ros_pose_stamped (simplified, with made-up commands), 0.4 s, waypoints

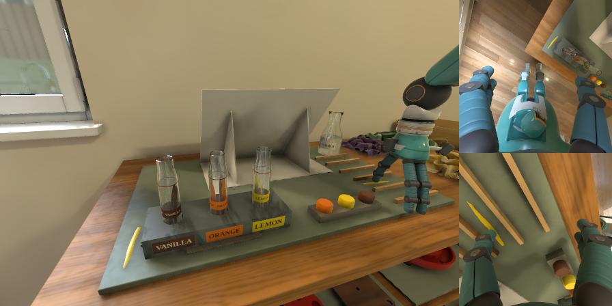R 155 -647 37, -2 6 -100, -56 82 6, 126, tips 0 -75 145, 12 74 147, -12 74 146. L 439 -22 428, 1 0 -100, 0 -100 0, 126, tips 0 75 145, 12 -74 147, -12 -74 147. Base. Head -46 21. Camera 173 -67 293, 65 -67 -36, -72 -70 0
right_pose: {position: {x: 0.1549, y: -0.6471, z: 0.0365}, orientation: {x: 0.295, y: -0.955, z: -0.030, w: 0.001}}
right_gripper: {position: 0.1261}
right_thumb: {thumb_x: 0.0000, thumb_y: -0.0748, thumb_z: 0.1451}
right_index: {index_x: 0.0115, index_y: 0.0739, index_z: 0.1467}
right_middle: {middle_x: -0.0115, middle_y: 0.0738, middle_z: 0.1465}
left_pose: {position: {x: 0.4394, y: -0.0216, z: 0.4283}, orientation: {x: -1.000, y: 0.000, z: -0.003, w: 0.001}}
left_gripper: {position: 0.1261}
left_thumb: {thumb_x: 0.0000, thumb_y: 0.0751, thumb_z: 0.1454}
left_index: {index_x: 0.0115, index_y: -0.0740, index_z: 0.1466}
left_middle: {middle_x: -0.0115, middle_y: -0.0740, middle_z: 0.1466}
base: {forward: 0.0000, left: 0.0000, turn_left: 0.000}
head: {pan: -0.799, tilt: 0.368}

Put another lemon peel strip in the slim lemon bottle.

right_pose: {position: {x: 0.1542, y: -0.6464, z: 0.0342}, orientation: {x: 0.295, y: -0.955, z: -0.030, w: 0.001}}
right_index: {index_x: 0.0115, index_y: 0.0738, index_z: 0.1469}
right_middle: {middle_x: -0.0115, middle_y: 0.0740, middle_z: 0.1463}
left_pose: {position: {x: 0.4395, y: -0.0215, z: 0.4280}, orientation: {x: -1.000, y: 0.000, z: -0.003, w: 0.001}}
base: {forward: 0.0000, left: 0.0001, turn_left: 0.000}
head: {pan: -0.797, tilt: 0.366}
